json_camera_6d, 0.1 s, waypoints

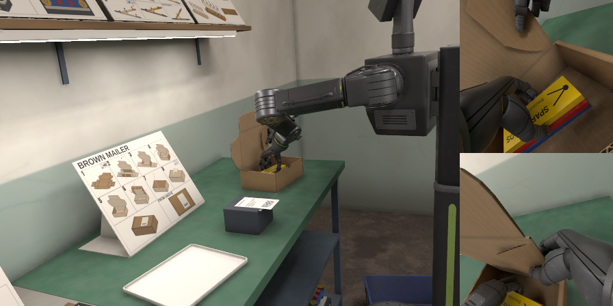R 146 -45 1711, -25 73 -63, -76 25 59, 3, tips 9 33 103, 19 48 104, 8 50 104, -9 36 47, -19 35 43. L 167 71 1640, 9 97 24, 78 8 -62, 39, tips 10 -14 104, 20 -65 105, 5 -65 105, -9 -36 47, -18 -35 42. Base. Camera 517, -9 -97 -24
{"right": {"position": [0.146, -0.045, 1.711], "rotation": [-0.595, -0.630, -0.499, -0.765, 0.253, 0.592], "gripper": 0.003, "thumb": [0.009, 0.033, 0.103], "index": [0.019, 0.048, 0.104], "middle": [0.008, 0.050, 0.104], "ring": [-0.009, 0.036, 0.047], "little": [-0.019, 0.035, 0.043]}, "left": {"position": [0.167, 0.071, 1.640], "rotation": [0.617, -0.247, 0.747, 0.782, 0.080, -0.619], "gripper": 0.039, "thumb": [0.010, -0.014, 0.104], "index": [0.020, -0.065, 0.105], "middle": [0.005, -0.065, 0.105], "ring": [-0.009, -0.036, 0.047], "little": [-0.018, -0.035, 0.042]}, "base": [0.000, 0.000, 0.000]}

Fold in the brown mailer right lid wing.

{"right": {"position": [0.151, -0.041, 1.708], "rotation": [-0.596, -0.629, -0.498, -0.764, 0.256, 0.592], "gripper": 0.003, "thumb": [0.010, 0.034, 0.103], "index": [0.018, 0.048, 0.104], "middle": [0.008, 0.050, 0.104], "ring": [-0.009, 0.036, 0.047], "little": [-0.018, 0.035, 0.043]}, "left": {"position": [0.169, 0.079, 1.641], "rotation": [0.606, -0.247, 0.756, 0.790, 0.073, -0.609], "gripper": 0.023, "thumb": [0.015, -0.040, 0.098], "index": [0.019, -0.053, 0.103], "middle": [0.005, -0.052, 0.101], "ring": [-0.009, -0.036, 0.046], "little": [-0.018, -0.034, 0.043]}, "base": [0.000, -0.001, 0.001]}
